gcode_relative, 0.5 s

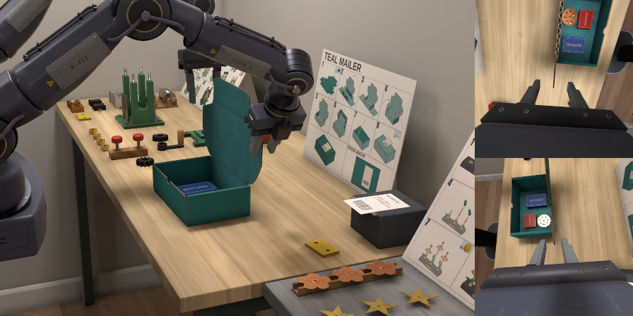R 616 -169 177, 0 56 -83, 100 0 0, 31. L 616 155 212, 0 -14 -99, -100 0 0, 55. Base. Camera -15 -1427 640, 39 86 -33, 91 -41 0

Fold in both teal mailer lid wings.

T1 G91 G1 X0.4 Y16.6 Z-23.8
T2 G91 G1 X0.1 Y-3.7 Z-28.3 A0.0 B0.0 C0.0 S30.0
